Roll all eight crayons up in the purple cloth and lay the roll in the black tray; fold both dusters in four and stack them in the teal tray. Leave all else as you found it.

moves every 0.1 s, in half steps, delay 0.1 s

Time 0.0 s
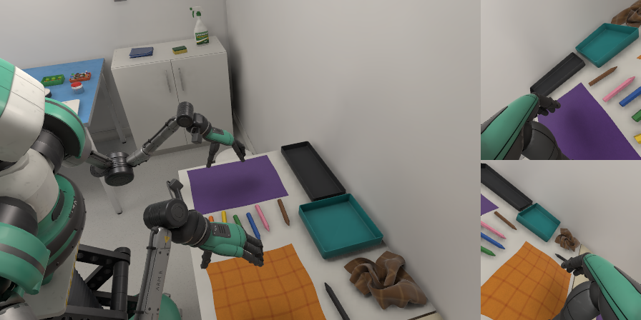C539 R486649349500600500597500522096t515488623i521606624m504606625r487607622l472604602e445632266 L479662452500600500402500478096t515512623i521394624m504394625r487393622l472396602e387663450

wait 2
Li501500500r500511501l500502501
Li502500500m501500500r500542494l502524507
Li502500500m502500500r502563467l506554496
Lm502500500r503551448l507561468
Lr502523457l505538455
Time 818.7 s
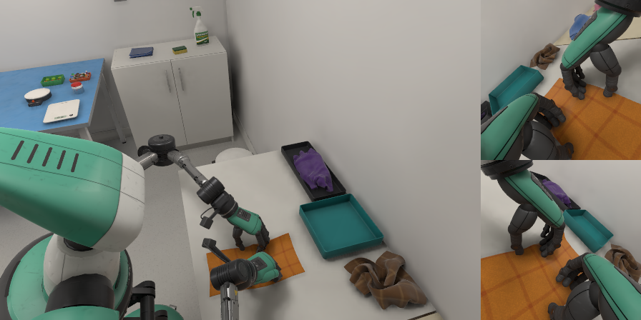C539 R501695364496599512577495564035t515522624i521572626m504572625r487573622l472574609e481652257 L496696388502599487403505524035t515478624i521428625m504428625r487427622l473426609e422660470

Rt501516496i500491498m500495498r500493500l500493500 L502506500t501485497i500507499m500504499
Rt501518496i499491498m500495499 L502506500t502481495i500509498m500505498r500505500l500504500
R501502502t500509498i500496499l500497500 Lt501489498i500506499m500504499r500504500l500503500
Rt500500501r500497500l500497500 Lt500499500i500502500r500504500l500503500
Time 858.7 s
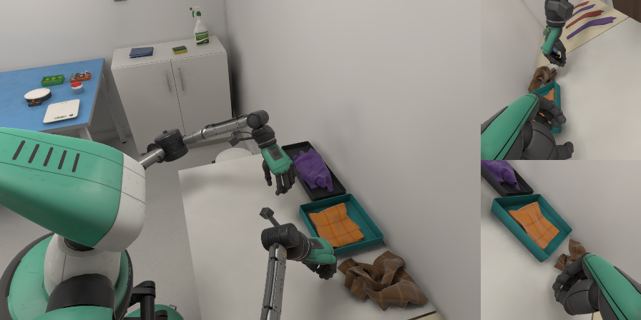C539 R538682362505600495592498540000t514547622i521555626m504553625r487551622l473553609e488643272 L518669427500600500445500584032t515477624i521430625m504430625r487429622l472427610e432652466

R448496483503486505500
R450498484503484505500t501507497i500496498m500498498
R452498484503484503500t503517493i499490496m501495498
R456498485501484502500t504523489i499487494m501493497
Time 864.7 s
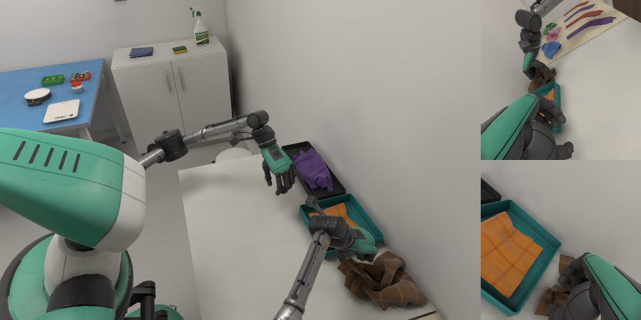C539 R566686372503600501595496531027t515518624i515575626m506544574r490540566l479539559e493646293 L518669427500600500445500584032t515477624i521430625m504430625r487429622l472427610e432653466

R500534500e500508500
R500532500
R500524500
R498516500
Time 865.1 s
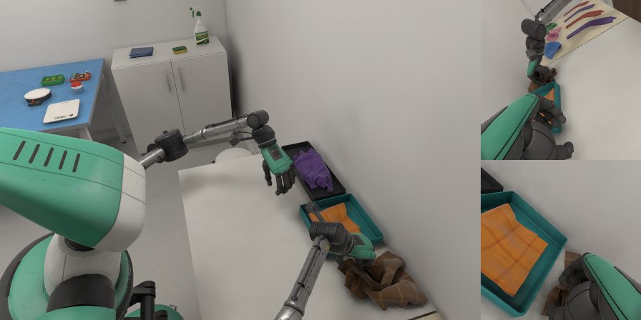C539 R567693372503600501595497531025t515519625i515575625m506543574r490540566l479539560e493648294 L518669427500600500445500584032t515477624i521430625m504430625r487429622l472427610e432652466

R500508500
R500506500
R498506500
hold
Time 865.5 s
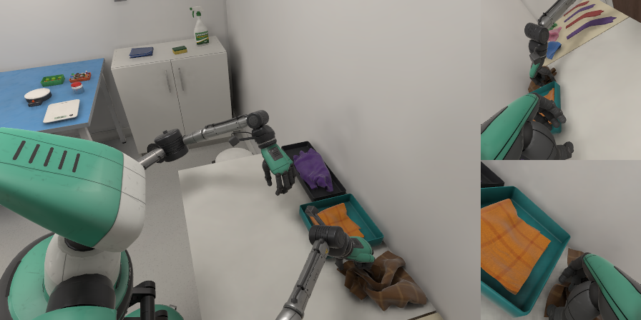C539 R567696372503600501595497531025t515519625i515575625m506543574r490540566l479539560e493650294 L518669427500600500445500584032t515477624i521430625m504430625r487429622l472427610e432653466

hold
Rt500502500i500499500
Rt500505499i501496499r500500499l500500499
R500500500t500512498i501489498m500500497r500500497l500500498
Rt501518496i502483496l501500497
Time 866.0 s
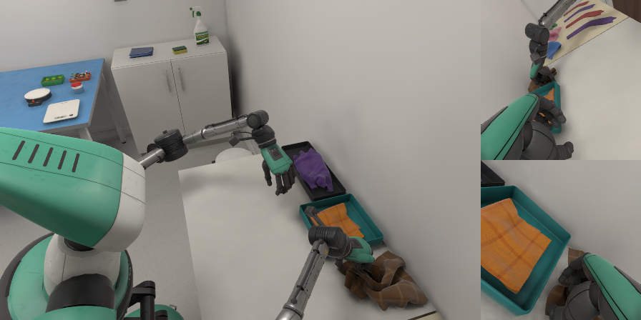C539 R566696372503600501595497531023t515521624i515574625m506543574r490540566l479539560e493650294 L518669427500600500445500584032t515477624i521430625m504430625r487429622l472427610e432653466

Rt501516496i501485497m500500497r500500497
Rt501515496i501486497m500500497r500500497l501501497
Rt500505499i500495499m500500497r500500497
Rt500500501i500500501m500500497r500500497l501500498
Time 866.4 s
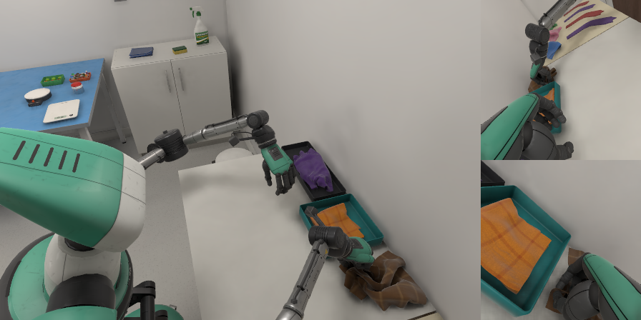C539 R566696372503600501595497531000t516540620i517555622m506543570r490540562l479540556e493650294 L518669427500600500445500584032t515477624i521430625m504430625r487429622l472427610e432653466

Rt500498501i500502501m500500498l500500498
Rt500497502i500503502l500500499
Rt499491503i498509503m500500507r500500506l500499505
R498498500i498507503r500502505l500499506
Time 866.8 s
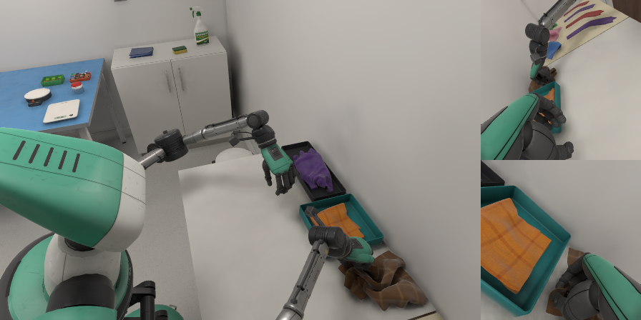C539 R566696372503600501595497531000t516538622i517558623m506543568r490540560l479540554e493650294 L518669427500600500445500584032t515477624i521430625m504430625r487429622l472427610e432653466

Rt499496502r500501505
Rt500501500i500498499
Rt501511498i502489497m500500498r500499499l500501499
Rt502517495i503484495m500500497r500500497l501500497
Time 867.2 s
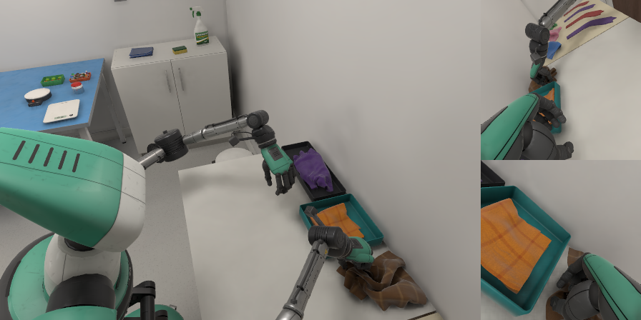C539 R566696372503600501595497531005t515533624i515562625m506543574r490541566l479539560e493650293 L518669427500600500445500584032t515477624i521430625m504430625r487429622l472427610e432653466

Rt501516495i502486495m500500497l501500497
R498500500t502518492i503484492m500500497r500500497l501501497
Rt502518492i503483492m500500497r500500497l501500497
Rt502519491i503482491m500500497l500500498
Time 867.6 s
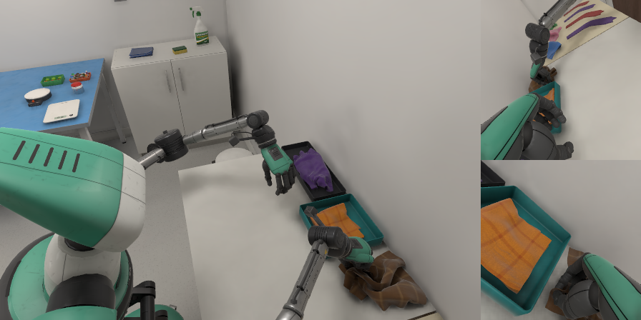C539 R566696372503600501595497531000t516542622i517554623m507544571r490541562l479539557e493650293 L518669427500600500445500584032t515477624i521430625m504430625r487429622l472427610e432653466

Rt501519491i501481491m500500497r500500497l500500498
Rm500500497l500500498
Rt502519491m500500497r499501497l500501498
Rt501520491i502481491m500500497l500501498
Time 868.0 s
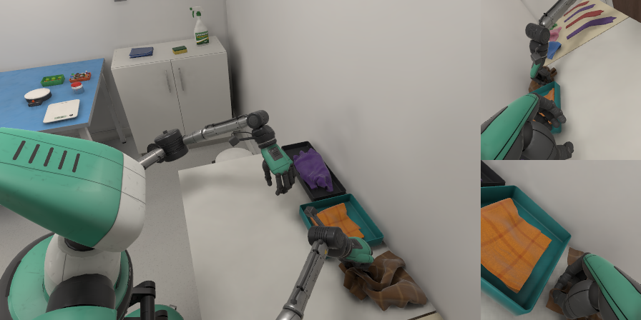C539 R566696372503600501595497531000t517543622i518553623m507544567r491540559l479539554e493650293 L518669427500600500445500584032t515477624i521430625m504430625r487429622l472427610e432653466

hold
Ri503480490m500501498r500501499l500501499
Rt503521491l500501499
Rm500501499r500501499
Ri504479490r500501499
Rt503521490r500501499
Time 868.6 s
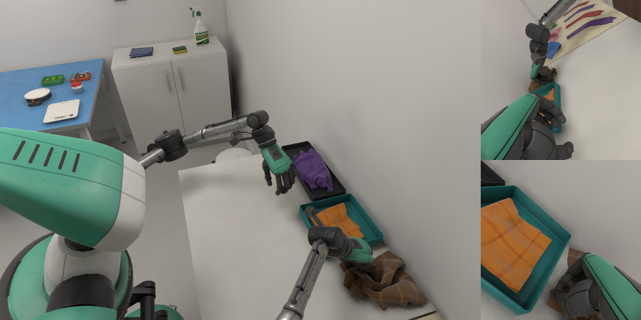C539 R566696372503600501595497531000t516544622i517554623m507545563r490542557l478541551e493650293 L518669427500600500445500584032t515477624i521430625m504430625r487429622l472427610e432653466

hold
Ri504478489
hold
R498496500
R496492499
R494490499
R494490499
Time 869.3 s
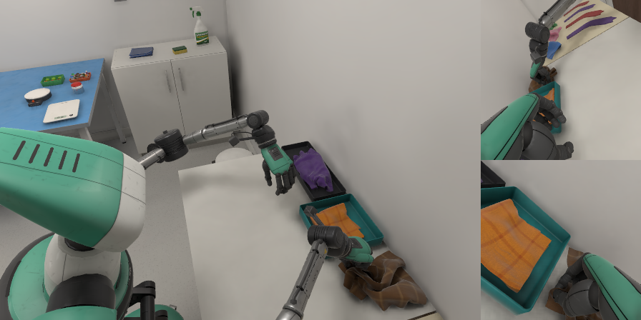C539 R566695372503600501595497531000t516544622i517554624m507545563r490543556l478541551e493650293 L518669427500600500445500584032t515477624i521430625m504430625r487429622l472427610e432653466

R490490498
R485490494
R479490493
R479492495
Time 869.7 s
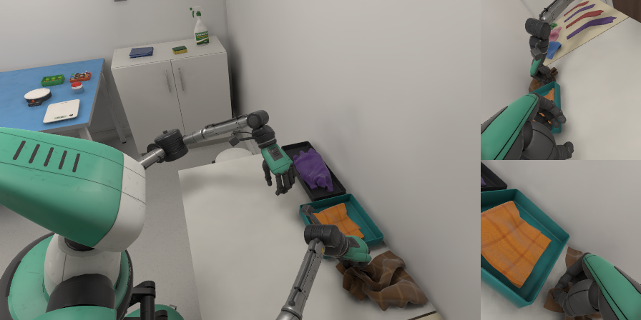C539 R564693371503600501595497531000t516544622i517554624m507545563r490543556l478541551e493649291 L518669427500600500445500584032t515477624i521430625m504430625r487429622l472427610e432653466

R479492495
R479492495
R481490495
R481492495
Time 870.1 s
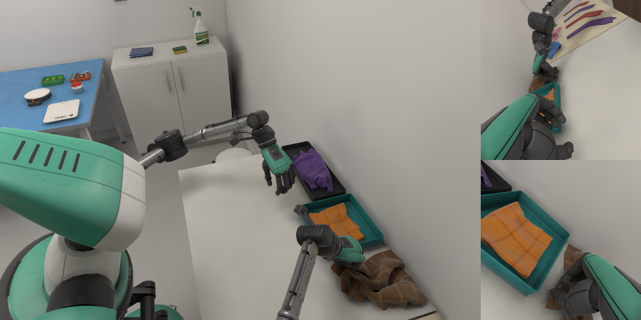C539 R558691370503600501595496531000t516544622i517554624m507545563r490543556l478541551e492648287 L518669427500600500445500584032t515477624i521430625m504430625r487429622l472427610e432653466

R478492497
R479492495
R484492496e498490491
hold
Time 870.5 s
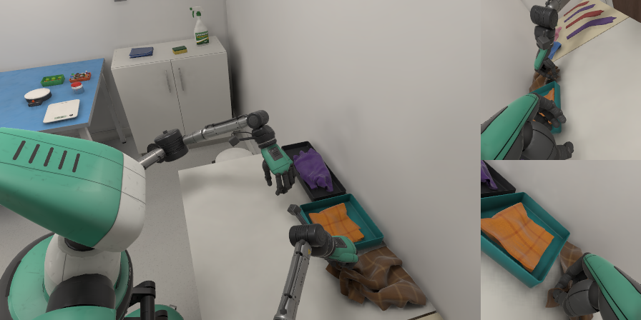C539 R554690369503600501595496531000t516544622i517554624m507545563r490543556l478541551e492648284 L518669427500600500445500584032t515477624i521430625m504430625r487429622l472427610e432653466

hold
hold
hold
hold
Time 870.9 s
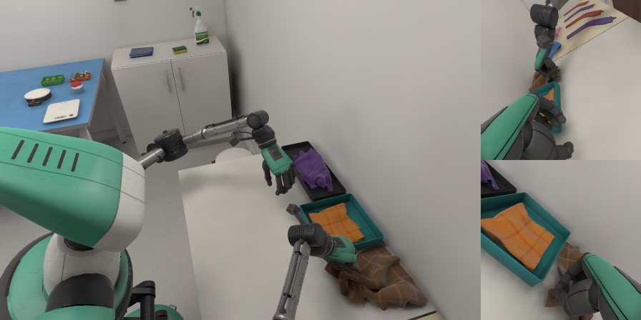C539 R554690369503600501595497531000t516544622i517554624m507545563r490543556l478541551e492647284 L518669427500600500445500584032t515477624i521430625m504430625r487429622l472427610e432652466

hold
R487494495
R473492491
R468488488
R466488488500498500500
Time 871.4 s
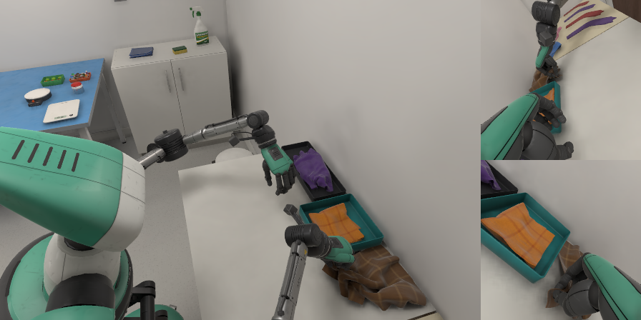C539 R551689368503600501595497531000t516544622i517554624m507545563r490543556l478541551e491647282 L518669427500600500445500584032t515477624i521430625m504430625r487429622l472427610e432652466

R462490487500492500500
R460492486500484502500
R459492484500480502500i504478489
R457492483500480500500e487494460
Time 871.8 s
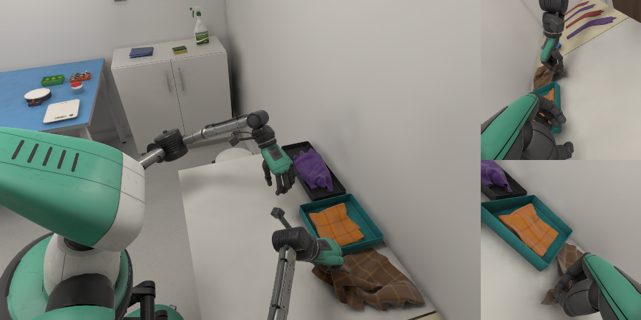C539 R543687365503600501593496537000t516544622i517554624m507545563r490543556l478541551e490647275 L518669427500600500445500584032t515477624i521430625m504430625r487429622l472427610e432652466

R455494483500480500500
R457494483500480502500
R456494485500478502500
R456496485497478503500
